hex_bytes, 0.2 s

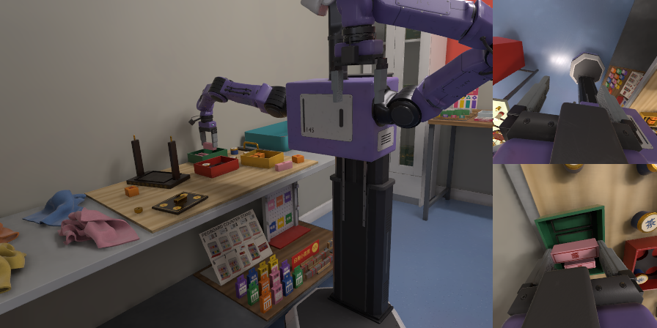R -229 410 1847, 0 100 0, 70 0 -72, 84. L 251 100 831, 0 100 0, -69 0 72, 94. Base. Camera 510, -2 28 96, 100 8 0

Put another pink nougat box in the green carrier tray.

8087FF8F980080080036C800800800800800800000800800800
